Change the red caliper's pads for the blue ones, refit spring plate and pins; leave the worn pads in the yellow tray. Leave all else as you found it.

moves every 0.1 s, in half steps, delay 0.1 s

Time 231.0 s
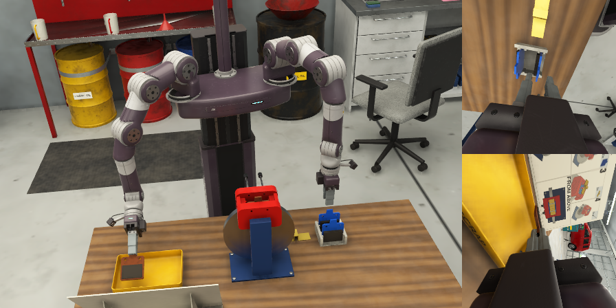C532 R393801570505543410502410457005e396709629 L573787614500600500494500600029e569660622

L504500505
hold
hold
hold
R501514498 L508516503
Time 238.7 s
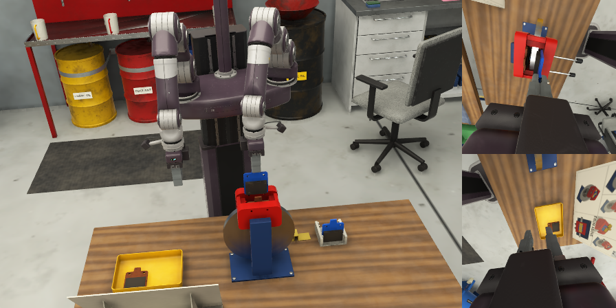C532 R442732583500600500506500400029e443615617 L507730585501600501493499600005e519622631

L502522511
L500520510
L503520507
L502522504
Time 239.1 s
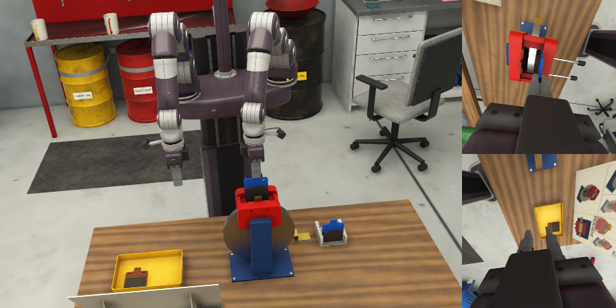C532 R442732583500600500506500400029e443615617 L507735586501600500493500600005e518624629

L502524504
L501530503
L501536503
L502536504
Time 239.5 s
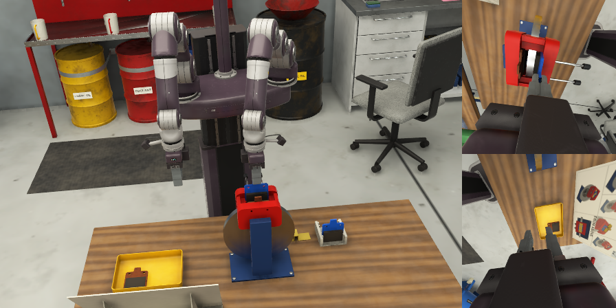C532 R442732582500600500506500400029e443615617 L507742586501600501493500600005e517629626

L502534504
L501530503
L501522503
L502510504
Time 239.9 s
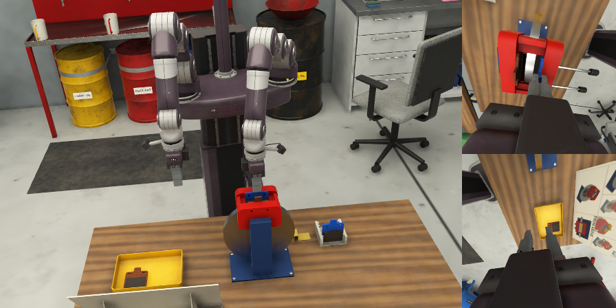C532 R442732583500600500506500400029e443615617 L507749586501600500493500600005e517634623

L502504504
hold
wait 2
L502496501
hold
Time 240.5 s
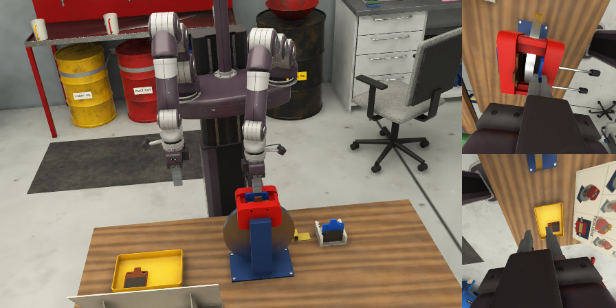C532 R442733583500600500506500400029e443615617 L507749586501600500493500600005e517634623

hold
hold
R502498504500500500492 L501498503497500501524
hold
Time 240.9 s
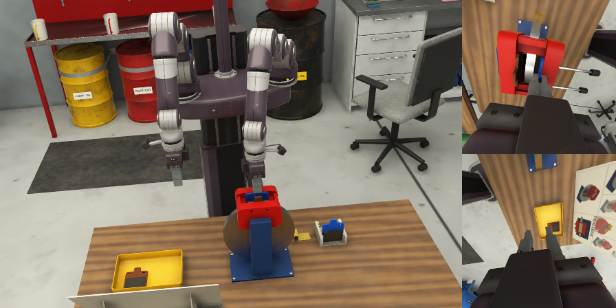C532 R442732583500600500506500400029e443615617 L507749586501600501493499600005e517634623

L501498503500500500500
hold
hold
L502484504
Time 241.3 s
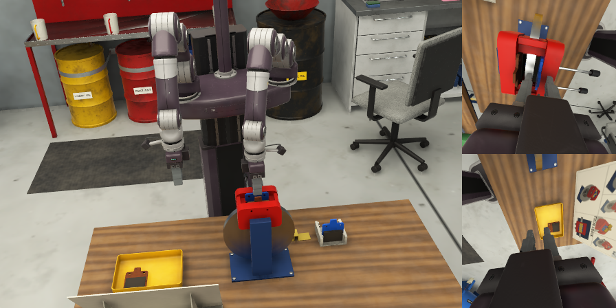C532 R442733583500600500506500400021e443615617 L507749585501600500493500600029e517634623

L504462505
R524498500 L513456506
R557498495 L524464507
R587498490 L549480510
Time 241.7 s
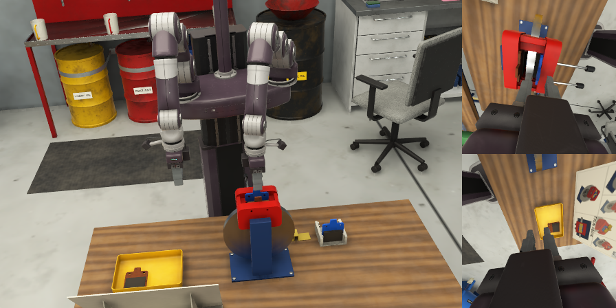C532 R445733582500600500506500400021e447616617 L508742586501600500493500600029e519628626

R607498486 L577496514
R617498486 L604506518
R617498486499500497500 L623510522501500498500
R617498486 L630520526
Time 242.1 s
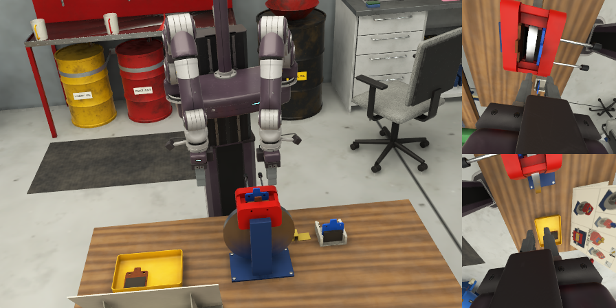C532 R467733579499600500506500400021e460618616 L526742589500600500494500600029e532626626

R616498487 L627534527
R616498487 L618556526
R614498486 L608576523
R598504488 L593594520
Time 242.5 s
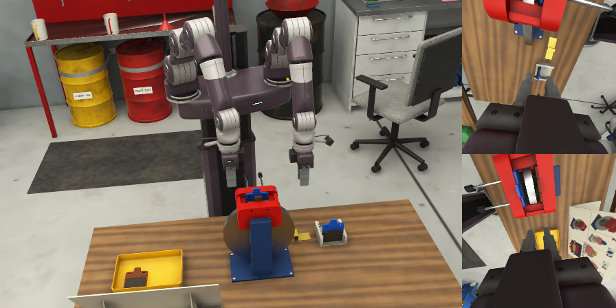C532 R492732575499600500506500400021e474624616 L552751594500600501494499600029e549633623

R574510491 L580606521
R548522494 L571612520498500499500
R523534499 L565610518
R509528501 L555594516
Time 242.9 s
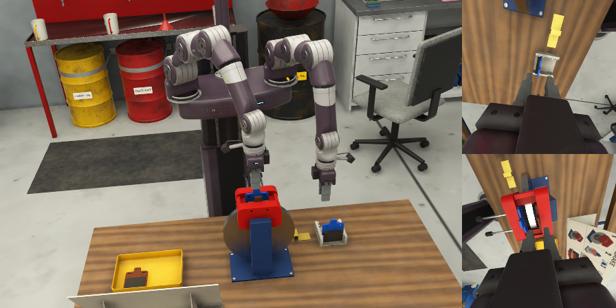C532 R506736573499600500506500400021e481631614 L569774598499600501494499600029e563654619

R502512501 L541570511
L524540507
L508516506
hold
